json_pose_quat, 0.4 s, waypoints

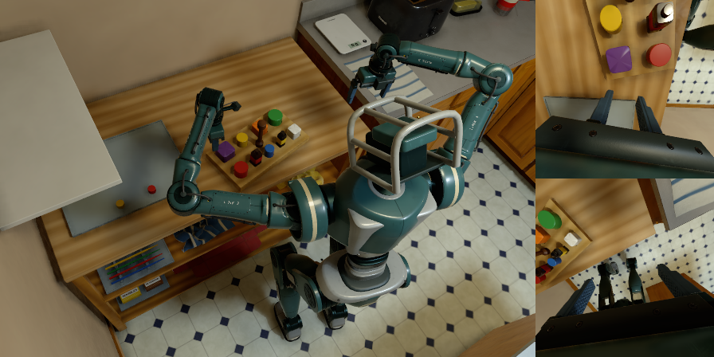R 386 -123 291, 1 0 -100, 0 -100 0, 110. L 410 386 159, 1 -1 -100, -100 -5 -1, 40. Base. Camera -404 555 1299, 47 -23 -85, -29 -95 10
{"right": {"position": [0.386, -0.123, 0.291], "rotation": [0.002, 1.000, 0.000, 0.004], "gripper": 0.110}, "left": {"position": [0.410, 0.386, 0.159], "rotation": [0.002, 0.724, -0.689, 0.007], "gripper": 0.040}, "base": [0.000, 0.000, 0.000]}

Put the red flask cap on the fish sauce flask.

{"left": {"position": [0.398, 0.439, 0.142], "rotation": [0.000, 0.852, -0.524, 0.007]}}
